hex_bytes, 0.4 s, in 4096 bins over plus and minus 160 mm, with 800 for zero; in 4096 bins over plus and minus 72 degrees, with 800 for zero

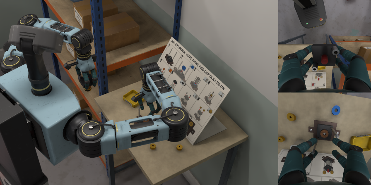R 54 1157 1098, 2 100 2, -61 0 79, 38, tips 19 -27 131, 19 27 131, -19 28 131, -19 -28 131. L -220 1060 1177, 0 100 0, -50 0 87, 52, tips 19 33 131, 19 -35 131, -19 -35 131, -19 34 131. Base. Camera 1255, 0 69 72, 100 -1 0

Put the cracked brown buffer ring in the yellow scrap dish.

7FC7FB835800800800A928008008008008008008008008008008008007FE7FC800800800800AAE800800800800800800800800800800800800800800800
